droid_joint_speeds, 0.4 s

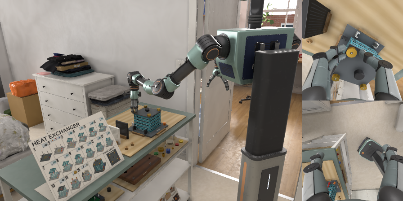R joints 36 -9 77 -9 -113 148, 582 -169 227, -1 0 -100, -83 -56 1, 126, tips 0 -80 143, 12 78 144, -12 79 144. L joints 28 32 65 28 -96 139, 532 494 155, 0 0 -100, 89 -46 0, 31, tips 0 25 146, 12 -24 147, -12 -24 147. Torso joints 917. Base. Camera -940 847 759, 90 -28 -33, -31 -95 -3

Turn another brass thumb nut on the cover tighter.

[0.00, 0.00, 0.00, 0.00, 0.00, 0.00, 0.00, 0.000, 0.000, 0.000, 0.000, 0.000, 0.000, 0.000, 0.000, 0.000, 0.00, 0.00, -0.01, 0.01, 0.00, 0.00, 0.77, 0.000, -0.005, -0.001, 0.000, 0.009, 0.000, 0.000, 0.005, -0.001, 0.000, 0.000, 0.000, 0.000]
